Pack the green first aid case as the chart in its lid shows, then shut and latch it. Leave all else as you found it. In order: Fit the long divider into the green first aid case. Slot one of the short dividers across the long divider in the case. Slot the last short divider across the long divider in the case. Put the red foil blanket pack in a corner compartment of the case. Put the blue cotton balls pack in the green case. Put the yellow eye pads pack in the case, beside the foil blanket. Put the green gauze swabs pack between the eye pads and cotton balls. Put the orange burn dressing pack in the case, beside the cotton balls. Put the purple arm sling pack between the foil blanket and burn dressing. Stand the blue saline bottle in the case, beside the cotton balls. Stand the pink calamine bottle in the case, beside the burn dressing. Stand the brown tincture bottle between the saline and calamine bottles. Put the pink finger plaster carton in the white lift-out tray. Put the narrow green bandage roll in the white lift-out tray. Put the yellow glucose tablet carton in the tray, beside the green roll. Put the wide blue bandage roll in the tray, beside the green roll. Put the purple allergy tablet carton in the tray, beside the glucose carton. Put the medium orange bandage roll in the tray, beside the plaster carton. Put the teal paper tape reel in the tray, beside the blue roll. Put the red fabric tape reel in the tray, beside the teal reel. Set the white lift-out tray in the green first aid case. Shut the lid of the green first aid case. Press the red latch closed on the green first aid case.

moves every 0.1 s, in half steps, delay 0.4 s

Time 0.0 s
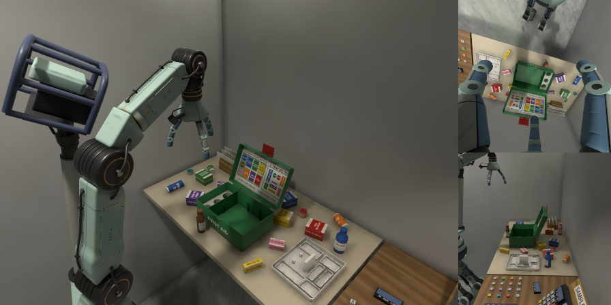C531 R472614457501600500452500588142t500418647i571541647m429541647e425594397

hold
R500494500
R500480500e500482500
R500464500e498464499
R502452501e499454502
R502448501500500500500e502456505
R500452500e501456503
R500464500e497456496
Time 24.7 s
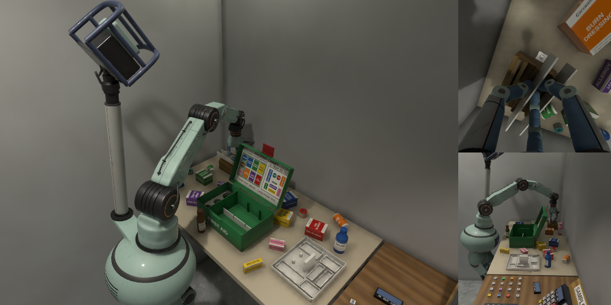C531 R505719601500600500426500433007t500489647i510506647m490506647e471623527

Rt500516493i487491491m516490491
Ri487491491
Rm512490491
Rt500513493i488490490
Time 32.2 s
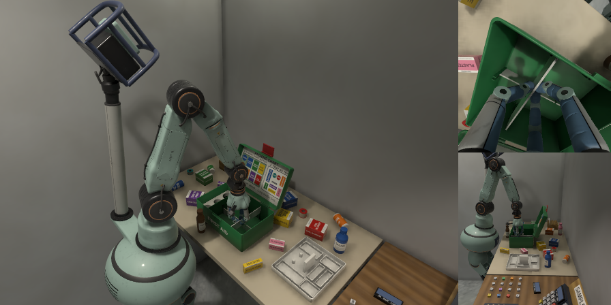C531 R508722482507600497433507574000t500491647i506505646m495505646e465582471

R500518500
hold
hold
hold
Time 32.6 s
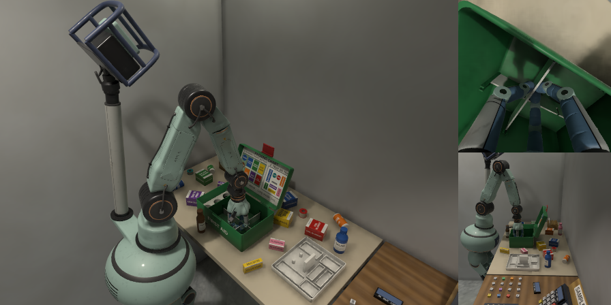C531 R508730482507600497433507574000t500491647i506505646m495505646e473586475

Rt500507497i493496496m507495496
Rt500499500i499500500m501500500
Rt500498500i502501500m498501500
Rt500496500i504502500m496502500
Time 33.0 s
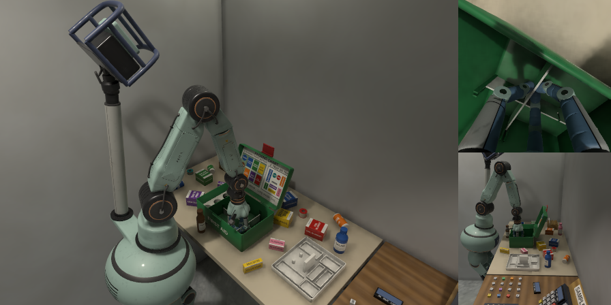C531 R508732482507600497433507573001t500490647i506505646m494505646e475588476

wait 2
Rt500499500m496501501
Rm495502501
hold
Rm494502502
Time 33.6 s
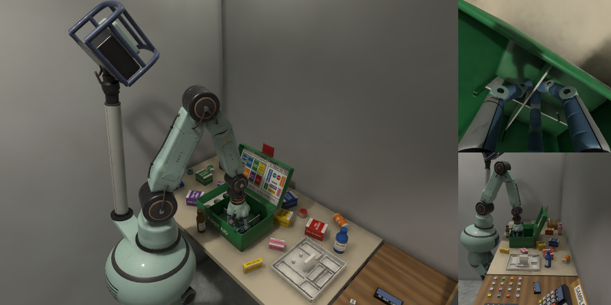C531 R508732482507600497433507573008t500486647i510507646m493506645e475588476

Rm494502502
Rm493502502
hold
R503488502m493502503
R502464504m492502503
R493448522500498500500t500493500i506503500m486506503
R476444550499494502500i507503500m493503500
R467446575499490502500m497502499
R459450595500488503500m501500499
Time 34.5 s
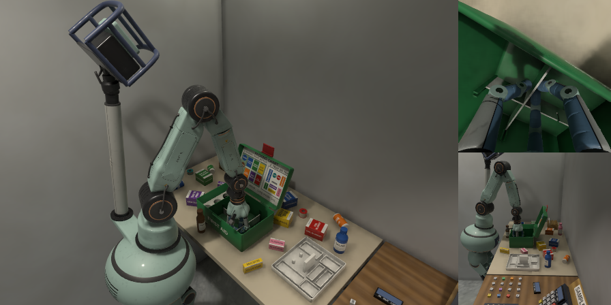C531 R508730482507600497433507573011t500486647i510507646m489508646e471585474

R458452604502488504500
R456454605502486504500
R455454604500486503500m501499500
R454454606500486503500
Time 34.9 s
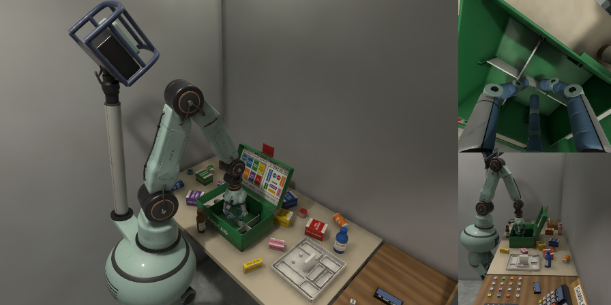C531 R503718494507600497429507570025t500479647i517510646m481511647e458581473

R455454607502486504500
R456454605502488504500
R457454608502486504500
R459458608502486504500
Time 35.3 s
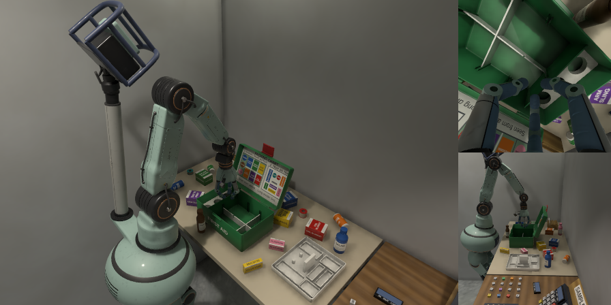C531 R493707517506600497422507562025t500479647i517510646m482511646e453580475

R471466612502486504500
R488476617502484504500
R507492619502484504500
R528508618502484504500
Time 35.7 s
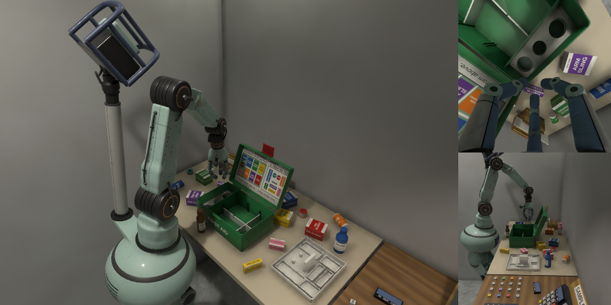C531 R483697541504600498416505554025t500479647i517510646m482510646e452581481

R545522611502486504500
R560532602503486502500
R563538595504486501500
R561536585503488500500
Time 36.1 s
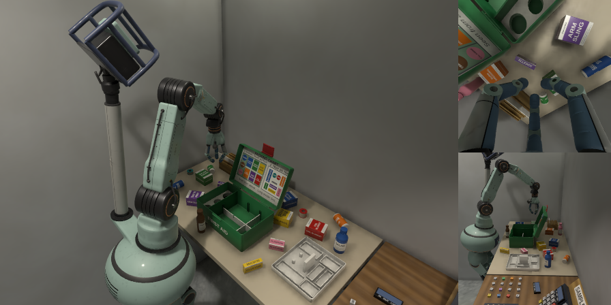C531 R481693563502600498411503545025t500479647i517510646m483510646e455586493

R549536568502492501500
R531536542503496500500
R517528518503498500500
R506512505
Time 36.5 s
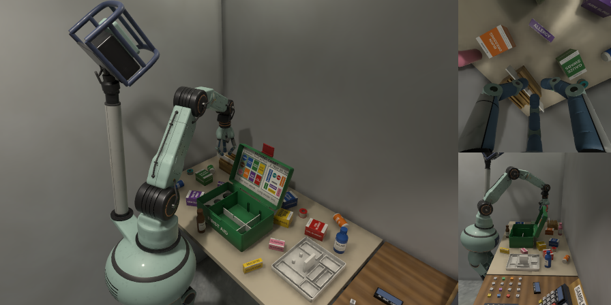C531 R493699586500600499406501535025t500479647i517510646m483510646e463602512

hold
hold
R500502500
hold
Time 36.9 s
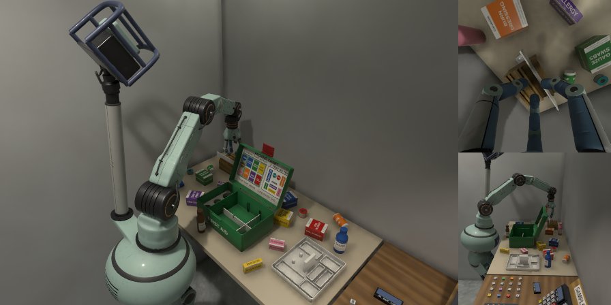C531 R500706597499600500405500531025t500479647i517510646m483510646e468614522

hold
hold
R501516498500498500500
R502532497
